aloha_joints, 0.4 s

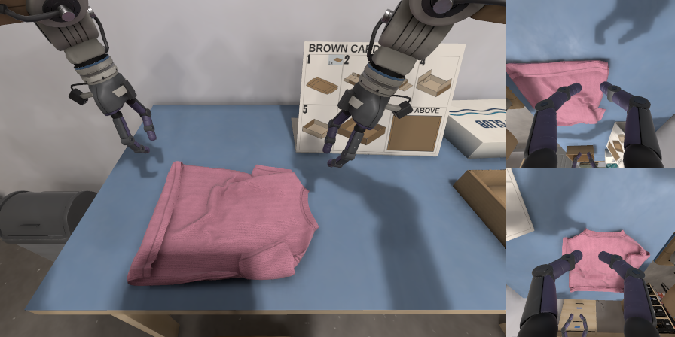R joints 126 20 -112 81 -71 38 -26, 461 -160 940, 0 24 -97, -100 0 0, 24, tips 0 -21 146, 0 20 146. L joints 128 16 -133 63 -65 52 -43, 509 239 935, 0 -21 -98, 100 -1 0, 28, tips 0 23 146, 0 -22 146. Torso joints 373. Base. Head 0 45. Camera 118 0 1243, 70 0 -71, 0 -100 0
[2.236, 0.284, -2.324, 1.100, -1.141, 0.905, -0.746, 0.22, 0.000, 0.023, 0.146, 0.000, -0.022, 0.146, 2.201, 0.354, -1.953, 1.407, -1.243, 0.664, -0.458, 0.19, 0.000, -0.021, 0.146, 0.000, 0.020, 0.146, 0.373, 0.000, 0.000, 0.000, 0.002, 0.786]

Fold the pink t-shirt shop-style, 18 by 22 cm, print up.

[2.230, 0.323, -2.232, 1.225, -1.148, 0.802, -0.655, 0.32, 0.000, 0.030, 0.146, 0.000, -0.029, 0.146, 2.171, 0.323, -1.926, 1.440, -1.232, 0.620, -0.393, 0.23, 0.000, -0.024, 0.146, 0.000, 0.022, 0.146, 0.373, 0.000, 0.000, 0.000, 0.003, 0.786]
